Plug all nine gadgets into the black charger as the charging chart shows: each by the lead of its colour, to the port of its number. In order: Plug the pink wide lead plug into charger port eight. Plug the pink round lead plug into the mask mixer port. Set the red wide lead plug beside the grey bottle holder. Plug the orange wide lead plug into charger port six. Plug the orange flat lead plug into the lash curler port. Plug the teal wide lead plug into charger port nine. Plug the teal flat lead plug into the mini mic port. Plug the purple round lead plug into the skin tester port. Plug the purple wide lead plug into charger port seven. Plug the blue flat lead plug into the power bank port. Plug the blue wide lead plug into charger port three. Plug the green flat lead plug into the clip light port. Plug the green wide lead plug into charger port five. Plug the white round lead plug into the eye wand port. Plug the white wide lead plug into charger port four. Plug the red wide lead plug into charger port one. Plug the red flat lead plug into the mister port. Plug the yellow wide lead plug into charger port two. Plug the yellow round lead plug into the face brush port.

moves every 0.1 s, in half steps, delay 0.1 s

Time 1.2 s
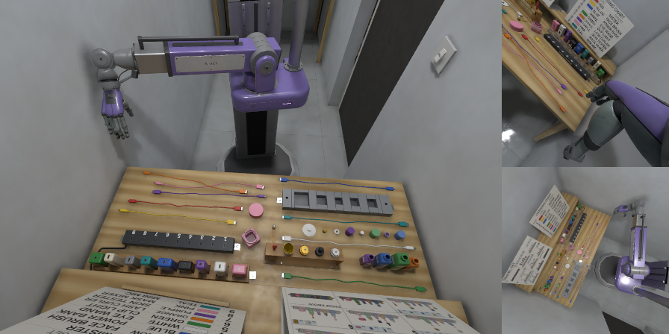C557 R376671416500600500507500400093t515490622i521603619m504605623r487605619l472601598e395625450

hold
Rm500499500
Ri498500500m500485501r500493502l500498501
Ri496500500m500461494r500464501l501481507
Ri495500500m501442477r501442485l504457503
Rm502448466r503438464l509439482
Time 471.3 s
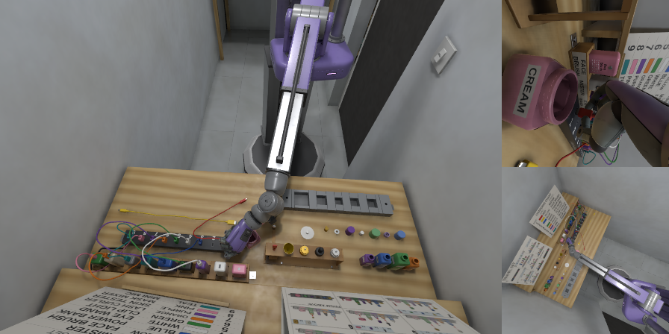C557 R467712313422561515481500402000t515535604i519561604m507532570r492529564l483531556e514670356

R499500502t504514492i503485491m500500499r500500498l500500499
Rt504516490i503483489l501500500
Rt505519487i505480486
R497500501500500494500t505521486i505478484m500500501r499500499l501500501
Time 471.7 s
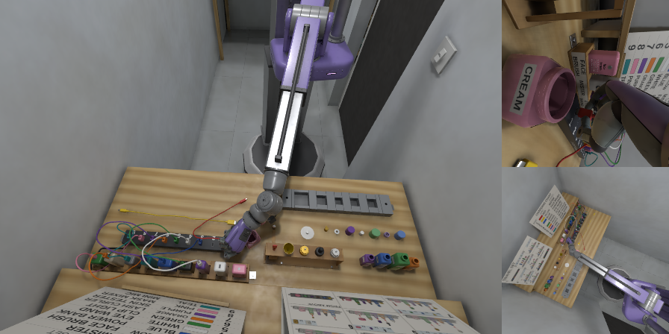C557 R467712313424563515482501402000t515535604i519561604m507532569r492529563l483531556e514670356

R495502503500502487500t505522485i505478483
R497504501
R499508502501504496500
R499512502
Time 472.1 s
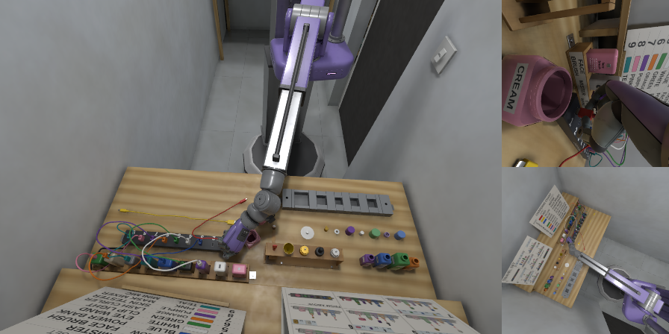C557 R466712312428567516481502402000t515535604i519561604m507532570r492529563l483531556e512668356

R497514503500504500500
hold
hold
R499512504499500504500
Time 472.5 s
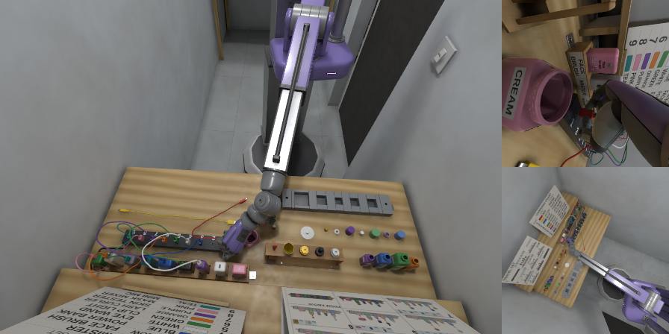C557 R466713312429568517478503402000t514536603i519561604m507532570r492529563l483531556e512668355

R501512503498500506500
R501512504499500508500
R501510504497502508500
R499510504499508504500
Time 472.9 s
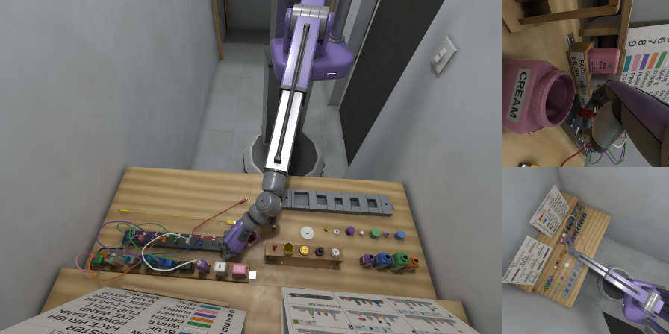C557 R467713313427566517478500402000t514536603i519561604m507532570r492529563l483531556e513670355

R499510502501512503500
R499508504501510503500
R499508504502502501500
R499508504500490500500
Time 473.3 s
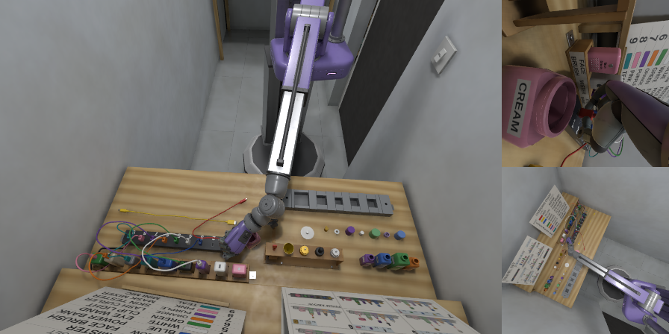C557 R467713313426565521472499404000t514536603i519561604m507532570r492529563l483531556e515671353

R499508504500482500500
R497508503502490501500
R497508503502504501500
R499508504500508500500
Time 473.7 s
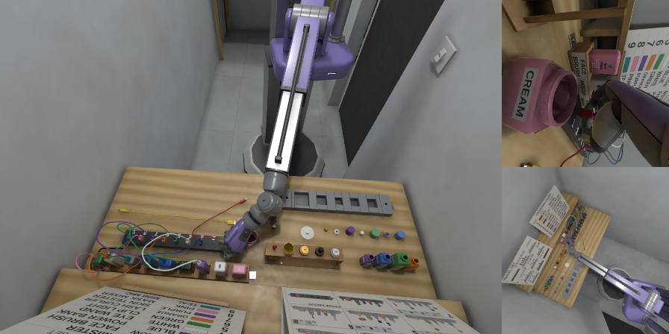C557 R467713313425565516479499402000t514536603i519561604m507532570r492529563l483531556e514671356

hold
hold
R497510503
R497512503503502499500
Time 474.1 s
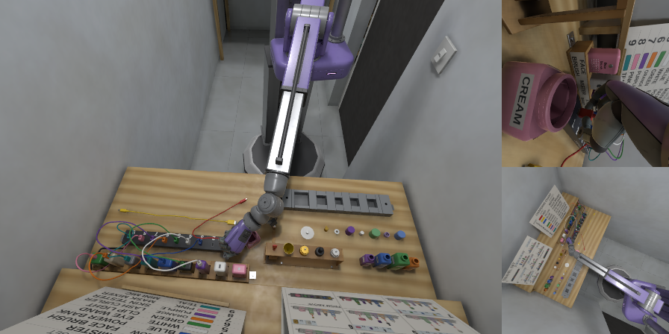C557 R467713313426565518476499403000t514536603i519561604m507532570r492529563l483531556e514671355

R497514503503502497500
R497516503
R495516503501502498500
R496512505501502496500
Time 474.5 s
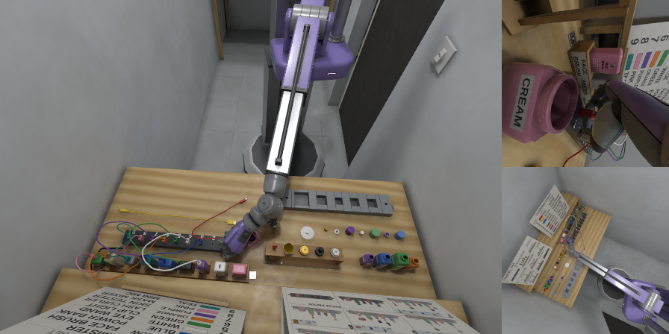C557 R467714313427566519475500403000t514536603i519561604m507532570r492529563l483531556e514671354

hold
R497512503
hold
hold
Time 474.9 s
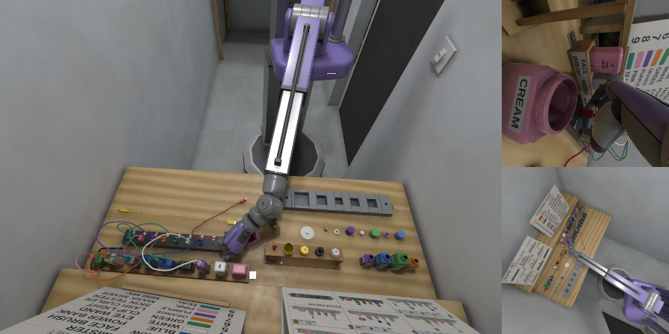C557 R467714313429567520474501403000t514536603i519561604m507532570r492529563l483531556e513671353

R499506504500500500500
R499498502
R499496502
R500494500t506522486i505478484r500500499l500500501
Rt505516490i503484489m500500503r500500503l500501504
Rt503502497i501497497m500502511r500500506l500500505
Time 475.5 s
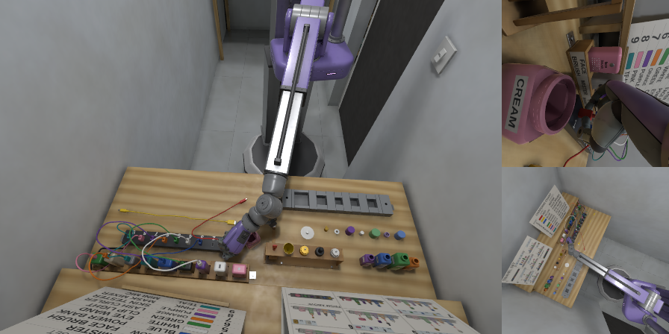C557 R466714312429567520474501403000t515535604i519560604m507532570r492529563l482531556e513670354

R501496503t501493500i498508501m500502509r499502512l500500511
Rt502491500i498509501m500502512l500501511
Rt501490501i498509501m499503508r499502508
Rt501495501i499504501m500501503r500502506l500502505
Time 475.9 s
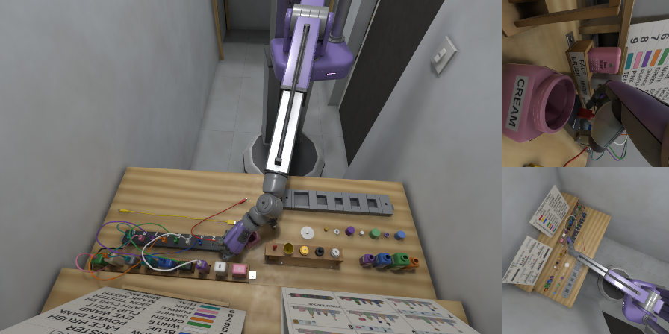C557 R467714313429567520474501403005t516530604i518566605m507534580r491530574l482531565e513670354

Rt501499500m500501502r500502505
R500498500i500499500m500501502r500502504
R504488499
R511474497
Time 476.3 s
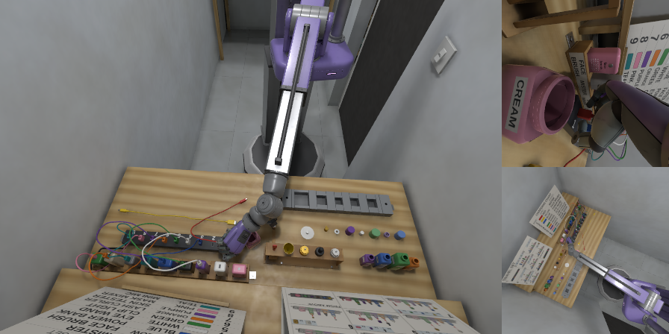C557 R467713312429567520474501403012t518526604i517570605m507536586r491532580l482532570e514670354

R518458496r500500499
R523450495r500499498
R518466497r500499497
hold
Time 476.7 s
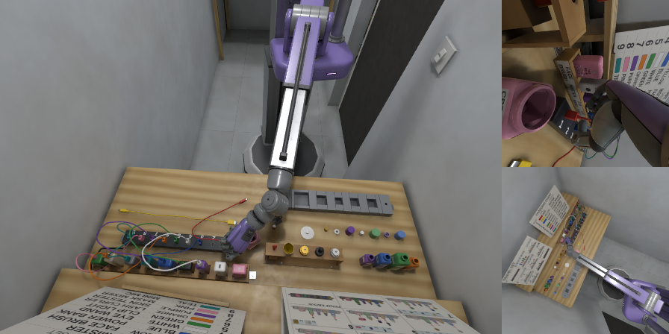C557 R471705311429567520474501403012t518526604i517570605m506536587r491532580l482532570e517663353

hold
hold
hold
R518486515499498496500
R537474529501496490500
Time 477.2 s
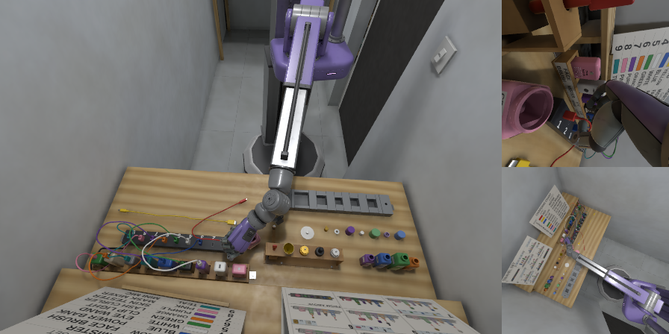C557 R472704311429568520474501403012t518526604i517570605m506536587r491532579l482532570e517662353

R551468549503490473500
R556468561504482455500
R551472561503476446500
R544480557504476444500
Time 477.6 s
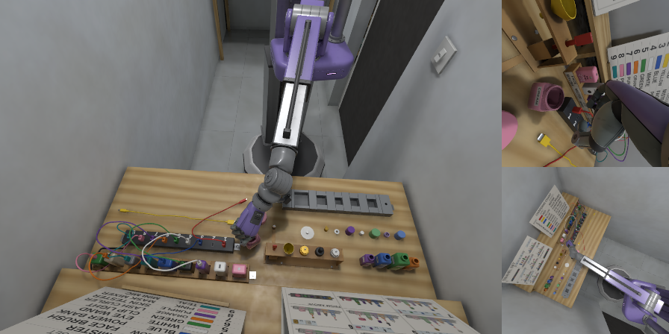C557 R483699322445582515485508401012t518526604i517570605m506536587r491532579l482532570e519651364

R539484555504476442500
R536486550504476442500
R534490549505476441500
R532492549505476441500
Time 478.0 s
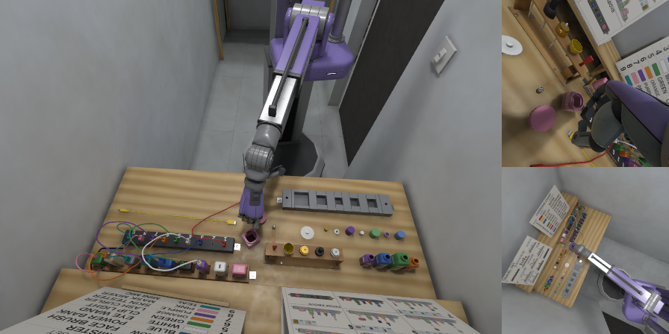C557 R492697332474596511505513401012t518526604i517570605m506536587r491532579l482532570e508641377

R533494553503476440500
R535494554503476442500
R537496559504476442500
R542500564506476445500
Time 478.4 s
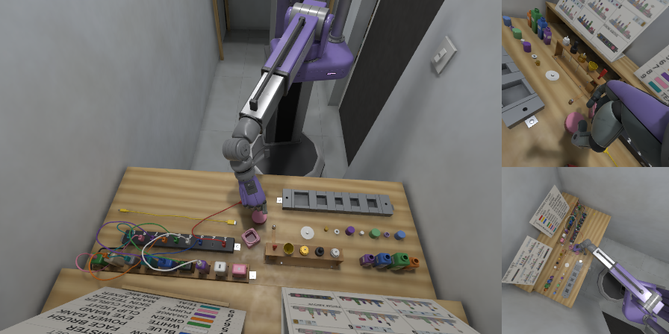C557 R502695344518597514530508405012t518526604i517570605m506536587r491532579l482532570e494641384

R551502576504482455500
R556504580503486467500
R547506566502492482500
R533508547
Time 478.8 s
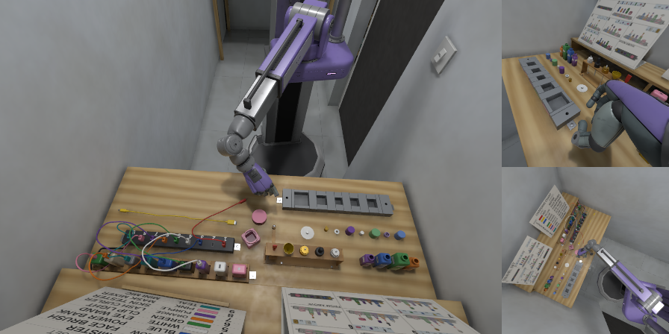C557 R514696360542588520543500410012t518526604i517570605m506536587r491532579l482532570e489648394

R517506525
hold
hold
hold
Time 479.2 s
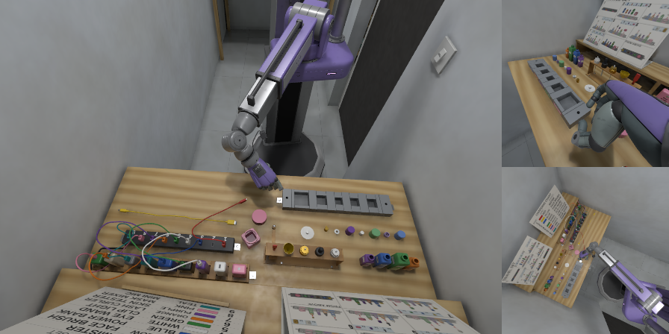C557 R517697365543588521543500410012t518526604i517570605m506536587r491532579l482532570e493650399

hold
hold
B501496500
B503485500
B506470500
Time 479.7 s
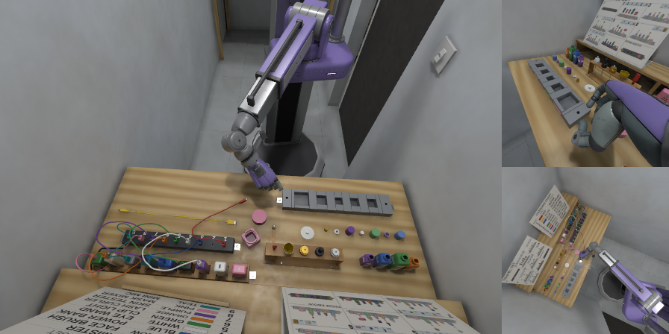C557 R517697364543588521544500410012t518526604i517570605m506536587r491532579l482532570e492650399

R494500500501500498500 B509458500
B510450500
B510448500
B509452500
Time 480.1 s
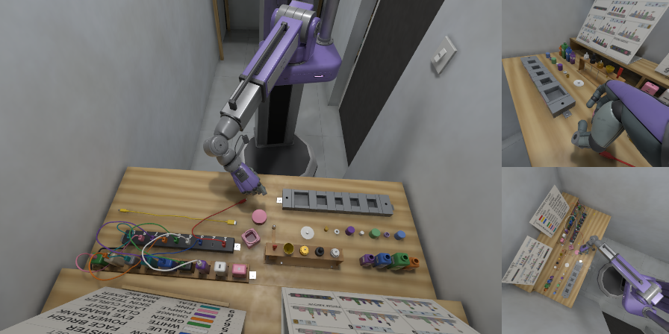C557 R502697361544587521544500410012t518526604i517570605m506536587r491532579l482532570e475650394

B508462499
B505476499
R506498502
hold
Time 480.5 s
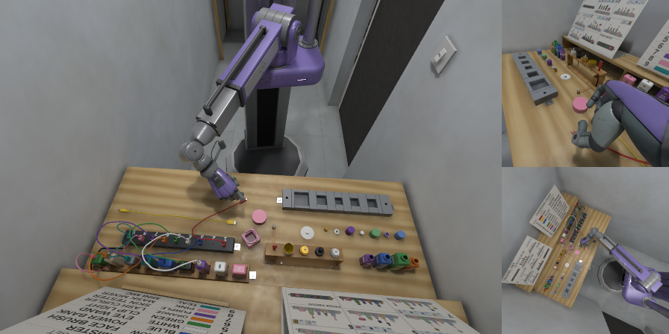C557 R482697355544587521543500410012t518526604i517570605m506536587r491532579l482532570e459650390

hold
hold
hold
hold
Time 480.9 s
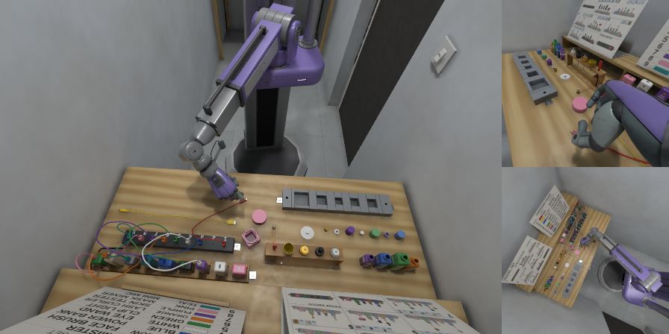C557 R483697355544587521543500410012t518526604i517570605m506536587r491532579l482532570e458650390

hold
R501520504t500502500i500498500
R500546506i500498499
R498572506t500508497i501491496m500499497r500499496l501499498
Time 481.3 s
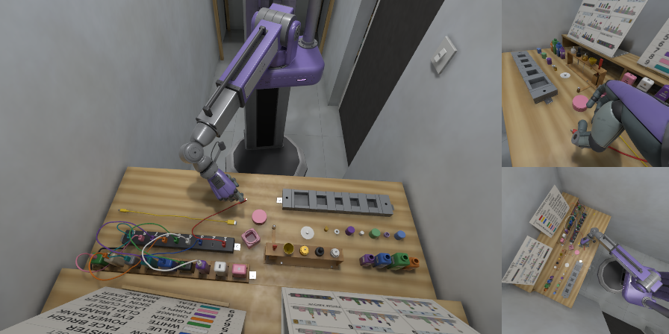C557 R483699356544587521543500410011t518526604i517570605m506536587r491532579l482532570e458651390

R498584506t500502500i500498500m499500500r500499499l500500501
R499572504t500504499i501496499m500500499r500499498l501500500
R499550502t501508497i502491497m500499497r500499496l501500498
R499524502t500498501i500501501m500500501r500501500l500501501
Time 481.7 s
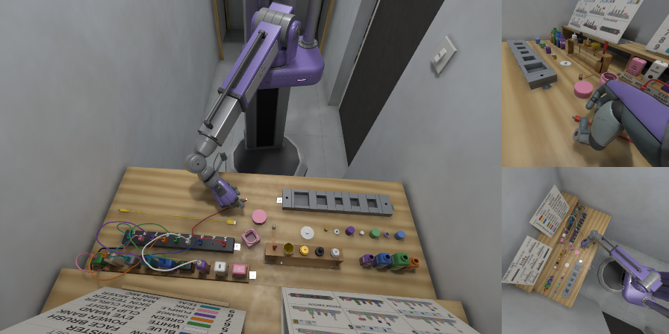C557 R483716357544587521543500410003t518532603i518564604m506536586r491531578l482532569e458665390

Rr500500501
Rm500501503
Ri499503501
R502500501
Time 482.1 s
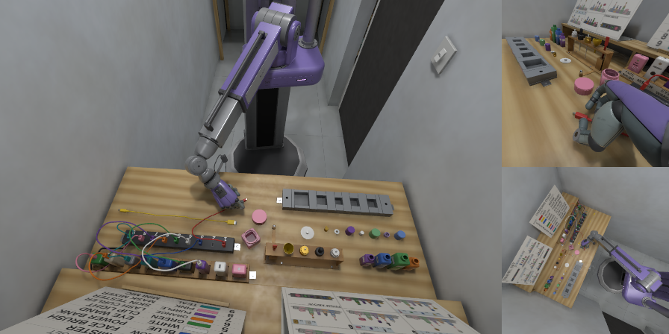C557 R482718357544587521543500410006t518530604i518565605m506536587r491531578l482533570e458668390

R504510495
R505518491499500502500
R504522493
R503522499
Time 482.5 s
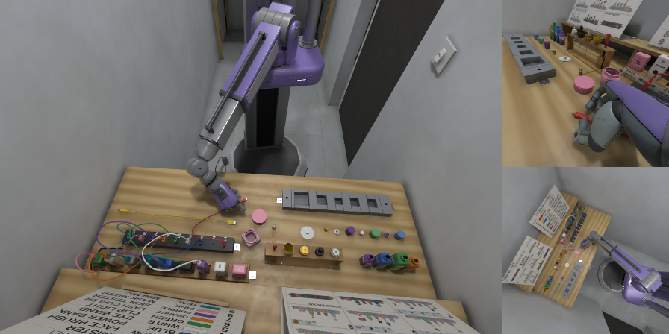C557 R483721355543588521543500410007t518529604i518566605m506536587r491531578l482533570e458670389

R499518502
R499510502
R500504500
hold
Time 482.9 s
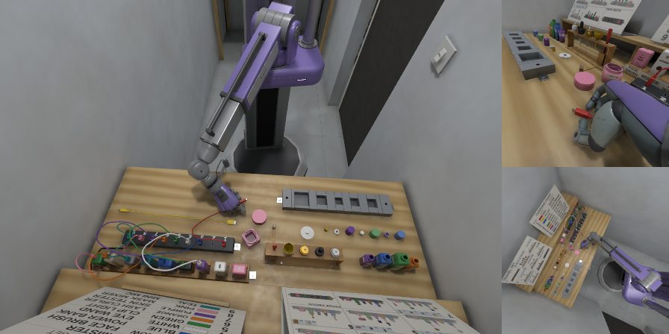C557 R483724355543588521543500410007t518529604i518566604m506536587r491531578l482533570e458673389

Rt500502500i500499501
Rt499505500i500496500
hold
R499502502i500496500
Rt500502500i501496499
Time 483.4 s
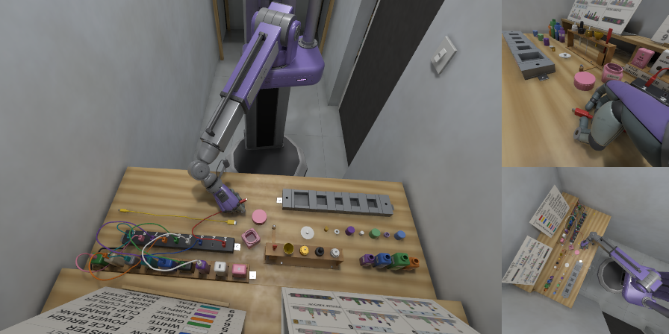C557 R483724355543588521543500410001t518533604i518562604m506536587r491531578l482533570e458673389

Rt500502500i501496499
Rt500502500i501496499
Rt499503500i500496499
Rt499503500i500496499
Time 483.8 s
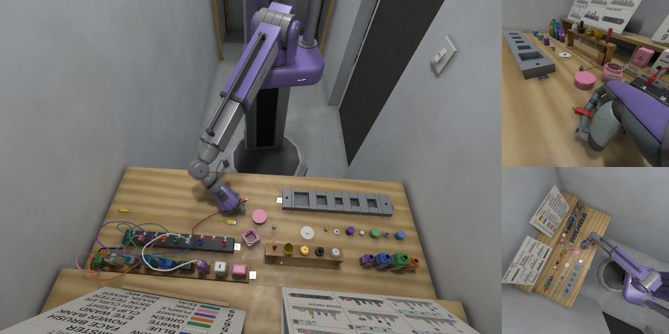C557 R483724355543588521543500410000t518535603i519558603m506536587r491531578l482533570e458673389

Rt499500500i500499500
Rt500503499i501497499m500499498r500500497l501499499
Rt500505498i501495497m500498496r500499496l501499496
Rm500498496r500499496l502499496
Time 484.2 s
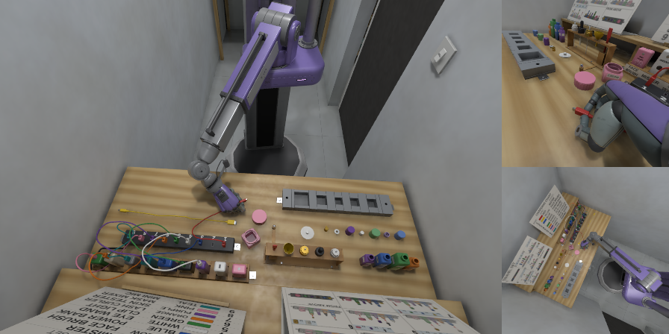C557 R483724355543588521543500410000t518536603i519557604m506536586r491531577l482532569e458673389

Rm500498496r500499496l502499496
Ri501495497m500498496r500499496l502500496
Rm500498496r500499496l501499496
Rm500499496r500499496l501499496
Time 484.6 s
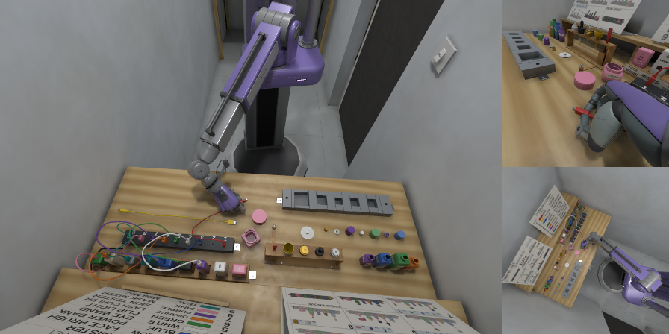C557 R483724355543588521543500410000t518537603i519556603m506533581r492530573l484531564e458673389

R500498500t500506497i501494496m500499496r500499496l500499496
R499484497t500510495i502490494m500499496r500499496l500500498
R498466493t500511494i502489493m500499496r500499496l500500498
R497440489494494506500t501507496i502493496m500499496r500499496l500501498
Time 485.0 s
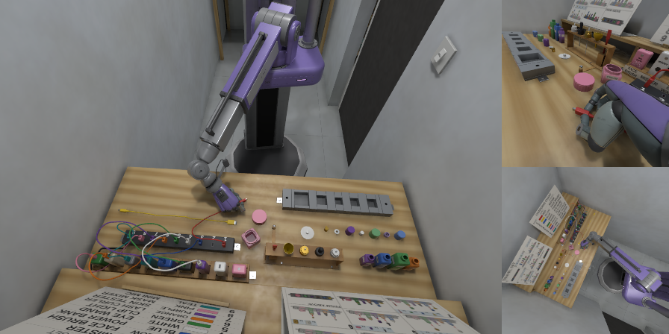C557 R483723355543588521543500410000t518537604i519556603m507532577r492529569l484530560e458672389

R497418482485488514500t501505497i501494497r500500496
R497400472472480522500m500500497
R496394463461474529500t501507496i500493496r500500497
R495400458457470534500t501509495i501491495r500500497
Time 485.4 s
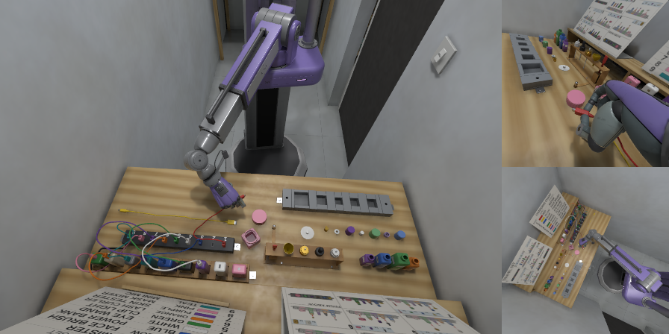C557 R482707350533594514551495414000t518537604i520556604m507531573r492528566l483531557e460657387

R494412454454468535500t502510494i502490494m500501498
R490422446454468537500t502511493i502489493r500501498
R489434444454468535500t502513492i503488492
R489444439454468535500t502513491i503488491
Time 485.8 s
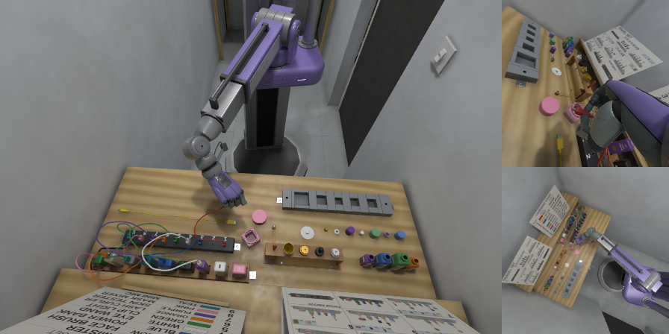C557 R479686337504598482575485435000t518537604i519556604m507532570r492529564l483531557e465639385

R484452434454468537500
R483460425452468537500
R481472418453468535500
R476486408454470535500
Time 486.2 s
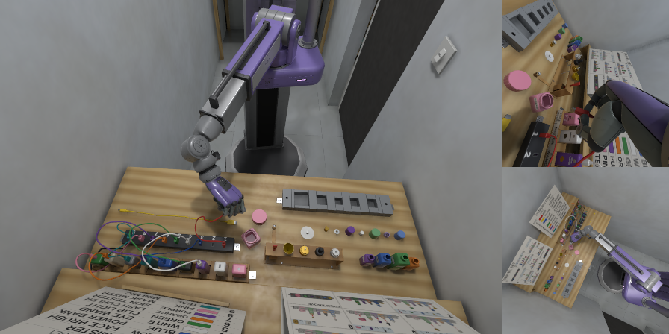C557 R476676321488585449591489461000t518538604i519555603m507532570r492529564l483531557e466633379

R473500398457470534500
R473522392463476528500
R471540396474484521500
R477552418485492512500
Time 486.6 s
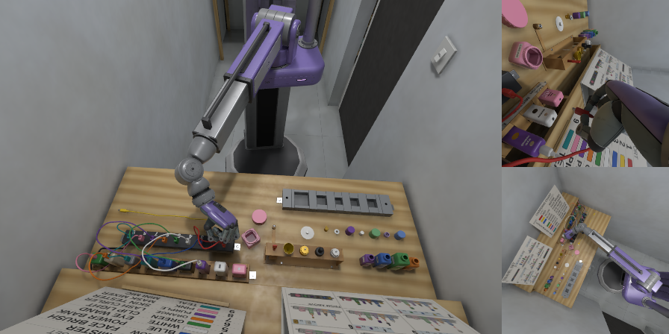C557 R470677297484563424598502481000t518538604i519555603m507532570r492529564l483531557e461638363

R486556447
R494544475498500499500
R498530493
R499514502t501511493i502490494l501500500
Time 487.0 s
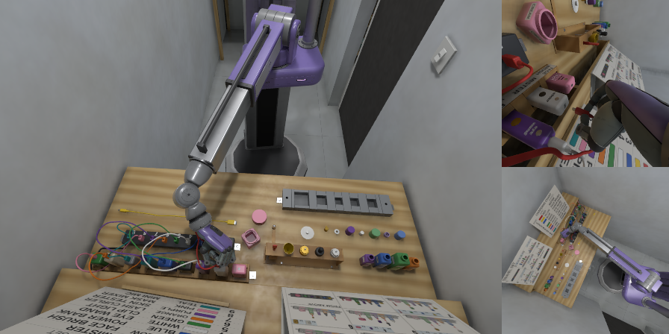C557 R467687287484560421599505484000t518538604i519555603m507532570r492529564l483531557e458649351

Rt501507495i501494496r500500498
Rt501506496i501495497
R499498502
hold
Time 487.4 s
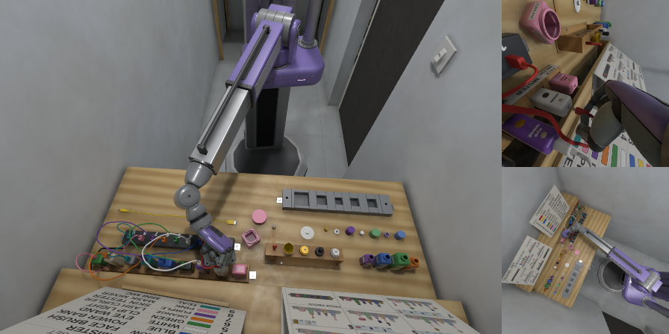C557 R467689287484559421598505483000t518538604i519556604m507532570r492529564l483531556e458651351

Rl500500501
hold
hold
hold
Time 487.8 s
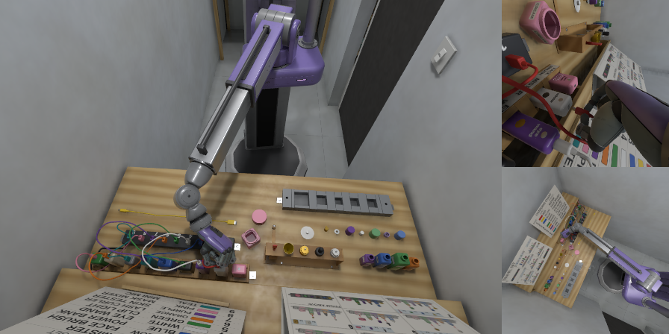C557 R467689287484560421598505483000t519538604i519556604m507532570r492529564l483531556e458651351

hold
hold
hold
hold
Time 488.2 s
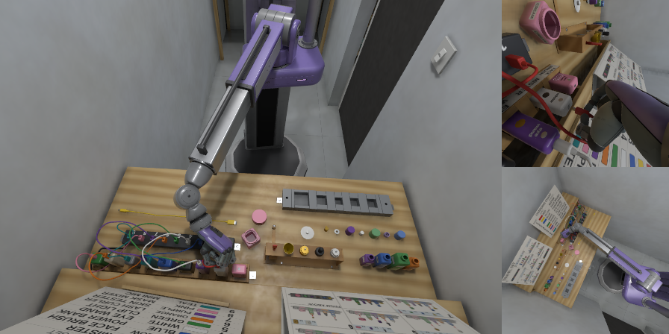C557 R467689287484560421598505483000t519538604i519556604m507532570r492529564l483531556e458651351

hold
hold
hold
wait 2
R499502502497502497500
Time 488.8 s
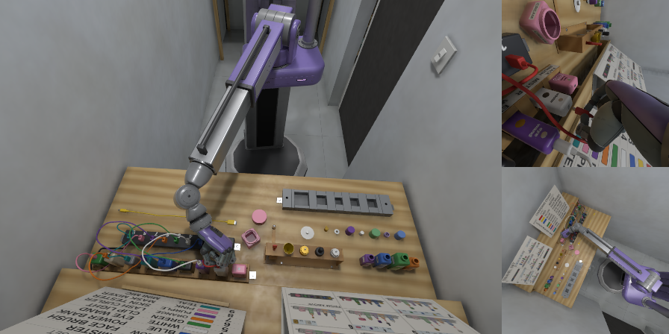C557 R467689287484560421598505483000t519538604i519556604m507532570r492529564l483531556e458651351

R499508504494504494500
R499508504495504496500
R499506502
R501506503
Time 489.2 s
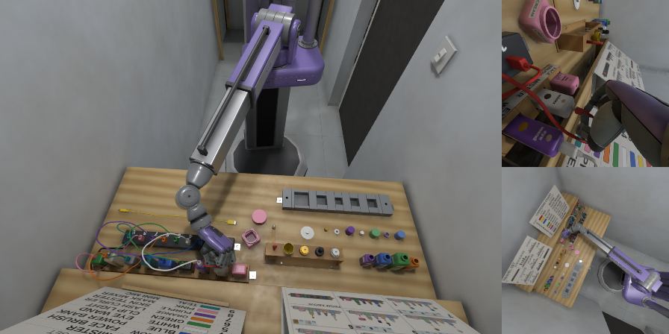C557 R467690287484558420598502481000t519538604i519556604m507532570r492529564l483531556e457653353

R499506502
R499504502t500507496i502492495
Rt501509495i502490494
Rt501510494i502489493
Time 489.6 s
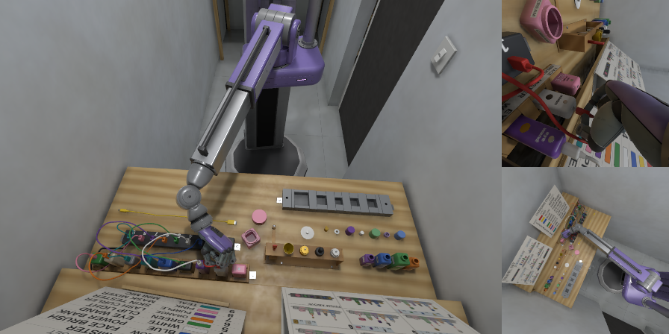C557 R467691287484558420598501481000t518538603i520557603m507532570r492529564l483531556e458654353

Rt502511494i501488493
Rt502514491i502486490
R499502504494502498500t503517489i504484488
R498504506487504494500
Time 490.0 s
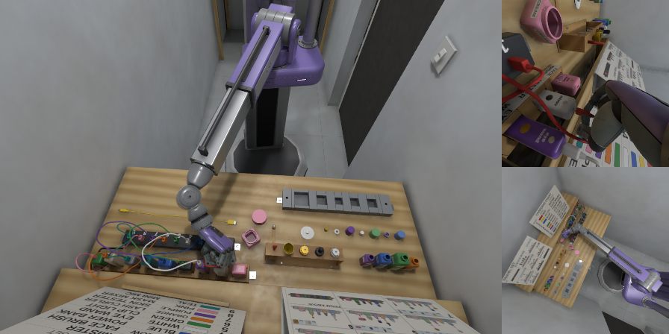C557 R467691287484558420598501481000t517538603i520556603m507532570r492529564l483531556e458654353

R499504508485504493500i504484488
R497504508487504494500
R497506503491504497500
R497508501496504499500
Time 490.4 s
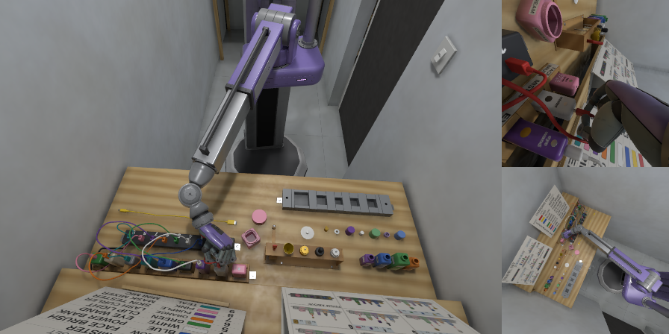C557 R467691288484551416597495478000t517538603i519556603m507532570r492529564l483531556e458658357

R499510502
R500510500500502500500
hold
R498508499
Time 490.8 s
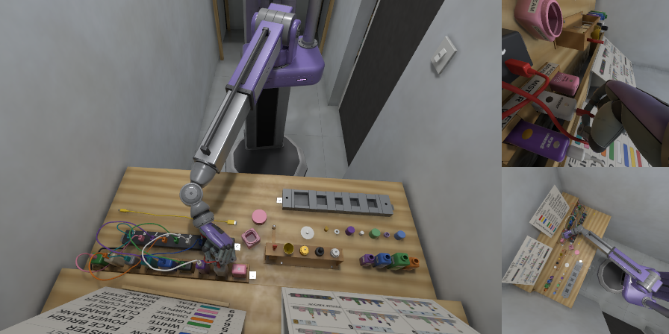C557 R467692288483550415597494476000t516538603i519556603m507532570r492529564l483531556e458660358

hold
hold
R498508499504502501500t505521485i505481484
R499510497506502500500t505522484i505480483
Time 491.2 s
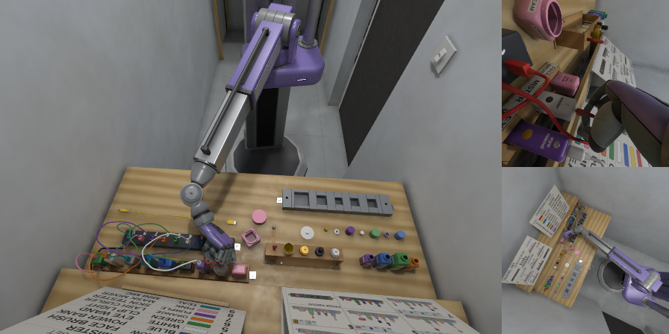C557 R467692288482550415597494476000t516538603i519556603m507532570r492529564l483531556e458660358

R499510497506502500500
R499512497
R499514497500502500500
R499514497
